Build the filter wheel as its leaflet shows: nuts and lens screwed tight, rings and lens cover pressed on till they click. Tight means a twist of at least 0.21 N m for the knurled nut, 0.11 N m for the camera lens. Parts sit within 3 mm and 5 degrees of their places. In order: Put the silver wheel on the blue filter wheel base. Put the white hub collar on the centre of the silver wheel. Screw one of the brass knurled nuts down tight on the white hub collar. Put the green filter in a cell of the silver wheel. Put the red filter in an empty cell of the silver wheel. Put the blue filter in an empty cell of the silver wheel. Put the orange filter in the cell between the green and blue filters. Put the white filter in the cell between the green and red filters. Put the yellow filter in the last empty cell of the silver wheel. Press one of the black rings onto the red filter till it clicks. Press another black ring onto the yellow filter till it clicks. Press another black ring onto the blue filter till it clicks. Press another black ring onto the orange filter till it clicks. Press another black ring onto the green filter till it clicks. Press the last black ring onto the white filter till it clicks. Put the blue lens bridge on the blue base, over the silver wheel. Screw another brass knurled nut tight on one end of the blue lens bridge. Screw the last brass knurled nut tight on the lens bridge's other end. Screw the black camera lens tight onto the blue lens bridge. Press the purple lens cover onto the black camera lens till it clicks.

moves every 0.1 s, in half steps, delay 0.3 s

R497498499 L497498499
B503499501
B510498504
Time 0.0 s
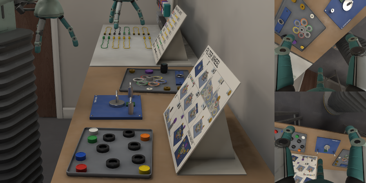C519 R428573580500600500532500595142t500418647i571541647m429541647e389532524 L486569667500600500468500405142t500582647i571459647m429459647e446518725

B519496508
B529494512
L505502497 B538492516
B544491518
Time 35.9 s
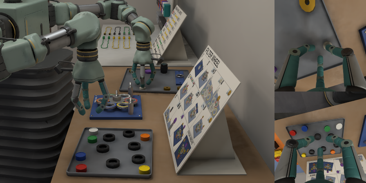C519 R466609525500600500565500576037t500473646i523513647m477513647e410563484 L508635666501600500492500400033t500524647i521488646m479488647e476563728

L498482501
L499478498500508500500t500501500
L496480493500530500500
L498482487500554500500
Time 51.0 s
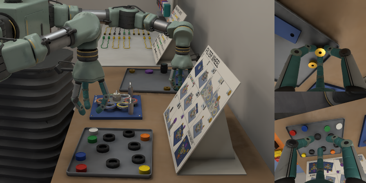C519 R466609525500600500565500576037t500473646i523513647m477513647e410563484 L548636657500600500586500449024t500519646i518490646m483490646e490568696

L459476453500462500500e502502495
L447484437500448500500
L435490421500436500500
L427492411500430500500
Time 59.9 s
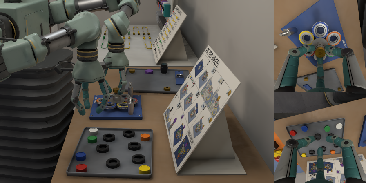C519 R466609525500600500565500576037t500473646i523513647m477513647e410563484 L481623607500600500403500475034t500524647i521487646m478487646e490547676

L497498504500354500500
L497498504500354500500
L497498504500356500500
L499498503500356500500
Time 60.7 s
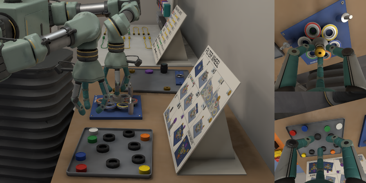C519 R466609525500600500565500576037t500473646i523513647m477513647e410563484 L482623607500600499533500405036t500526647i522487646m478487646e491556677

L497498504500356500500
L497498504501354502500
L496498502501354502500
L498498501500356500500
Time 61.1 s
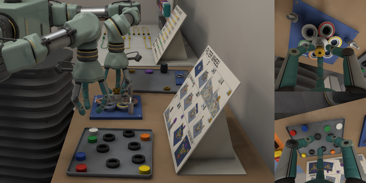C519 R466609525500600500565500576037t500473646i523513647m477513647e410563484 L482623607500600499592500460036t500526647i522487646m478487646e492563677

L498498501500356500500
L499498503500356500500e496550491
L497498504500356500500
L497498504500356500500
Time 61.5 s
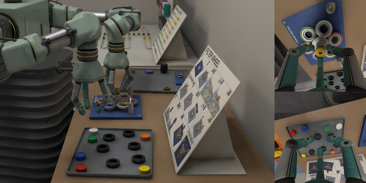C519 R466609525500600500565500576037t500473646i523513647m477513647e410563484 L482623607500600500591500540036t500526647i522487646m478487646e492570677

L497498504500380500500
L499498503500424500500
hold
L498498501500490500500
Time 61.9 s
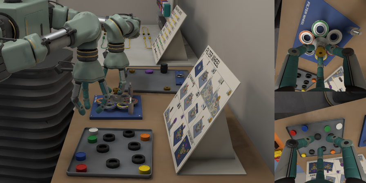C519 R466609525500600500565500576037t500473646i523513647m477513647e410563484 L482623607500600499533500595036t500526647i522487646m478487646e491578676

hold
hold
L497498504500502500500t500496500i497502501m503501501
Lt500495500i497502500
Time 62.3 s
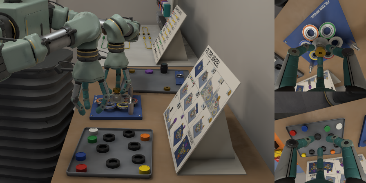C519 R466609525500600500565500576037t500473646i523513647m477513647e410563484 L482623607500600500509500600036t500526647i522487646m478487646e491579676

L499498503500504500500t500495500i496502500m504502500
L498498501500512500500t500495500i495503500m505503500
L498498501500548500500t500500499m505503500
L498498501500590500500t500501500i496503500m500501500
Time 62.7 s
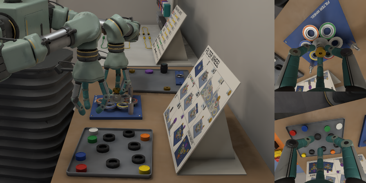C519 R466609525500600500565500576037t500473646i523513647m477513647e410563484 L482623608500600500511500599029t500522647i519489647m481489647e491579676

L498498501500626500500t500495498i496503498m505502498
L499498503500642500500t500487496i490507494m512505494
L499498503497648499500t500483493i484510490m518509490
L499496503497648499500t500482492i482512489m519510489
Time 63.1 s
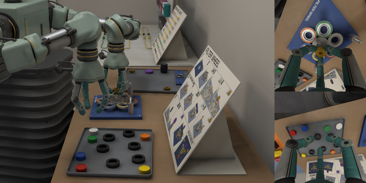C519 R466609525500600500565500576037t500473646i523513647m477513647e410563484 L481623607500600500549500587027t500523647i517490647m481490647e491575676

L498496501497650499500e502460504
L498496501500650500500
L498496501500650500500
L498496501499650498500
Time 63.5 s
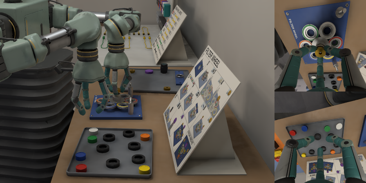C519 R466609525500600500565500576037t500473646i523513647m477513647e410563484 L482623608500600500598500522024t500520647i517490646m483490646e492567677

L498496501499650498500
L498496501499650498500
L498496501500648500500
L498496501500648500500
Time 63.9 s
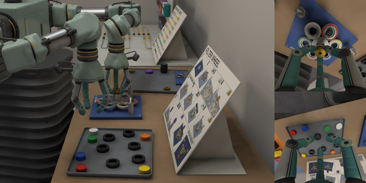C519 R466609525500600500565500576037t500473646i523513647m477513647e410563484 L482623608500600500573500432023t500520646i517489646m484490646e492560677

L498496501498650501500e497472499
L498496501498650501500
L498496501498650501500
L498496501499650498500t500485493i483514489m517512490
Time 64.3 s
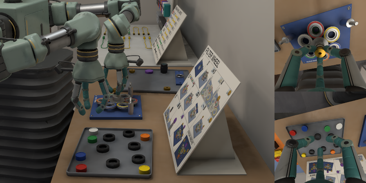C519 R466609525500600500565500576037t500473646i523513647m477513647e410563484 L482623608500600500508500400023t500519646i517489646m484489646e491553676

L498496501499650498500
L498496501499650498500
L498496501500650500500
L498496501500650500500
